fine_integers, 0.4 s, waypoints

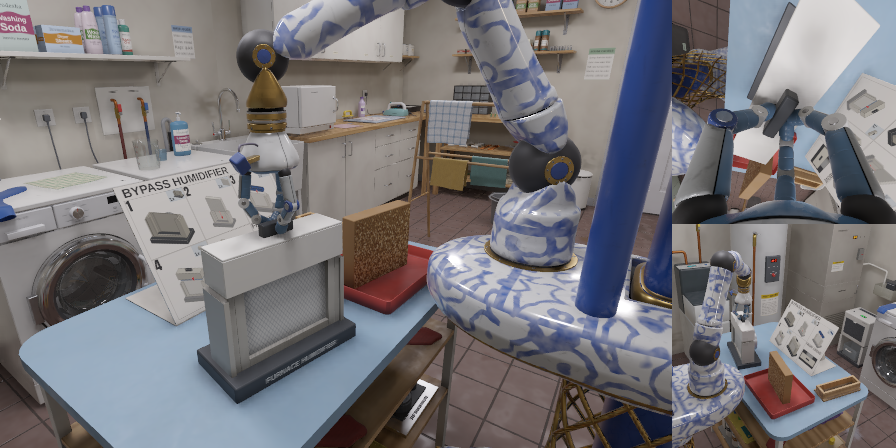R 394 330 1067, -1 1 -100, 98 -20 -1, 8, tips 0 -19 145, 6 7 142, -5 7 141. Base. Camera -58 785 1294, 55 -76 -34, -81 -58 -1
39411,33043,106730,-24273,-19771,86,828,0,-1857,14508,568,696,14167,-545,700,14150,0,0,0

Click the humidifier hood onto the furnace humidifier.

39394,33069,105888,-24250,-19932,-43,1966,0,1424,12256,-828,-1775,12365,659,-1796,12447,30,-29,-4
